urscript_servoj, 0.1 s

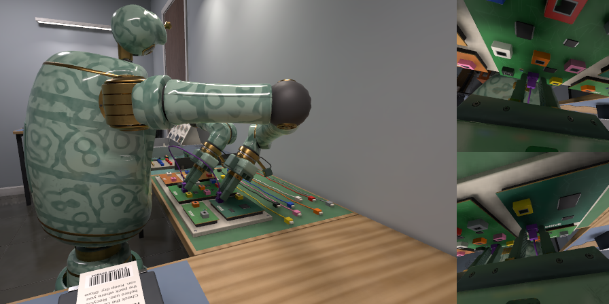R joints 105 35 -112 109 -90 100 35, 344 -146 846, -61 0 -79, 1 -100 0, 25. L joints 92 10 -98 105 -94 97 61, 274 -19 846, -62 0 -78, 0 -100 0, 25. Torso joints 235. Base. Camera 48 -824 1121, 41 89 -20, 91 -42 1
servoj([1.8312, 0.6072, -1.9511, 1.9010, -1.5679, 1.7524, 0.6039]) # right
rq_move(197) # right
servoj([1.6021, 0.1759, -1.7100, 1.8264, -1.6368, 1.6952, 1.0606]) # left
rq_move(197) # left
set_torso([0.235])
set_base([0.000, 0.000, 0.0000])

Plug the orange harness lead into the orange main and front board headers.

servoj([1.8363, 0.6040, -1.9509, 1.8938, -1.5668, 1.7590, 0.5984]) # right
servoj([1.6072, 0.1784, -1.7074, 1.8280, -1.6360, 1.6973, 1.0600]) # left
rq_move(186) # left
set_base([0.000, 0.000, -0.0001])
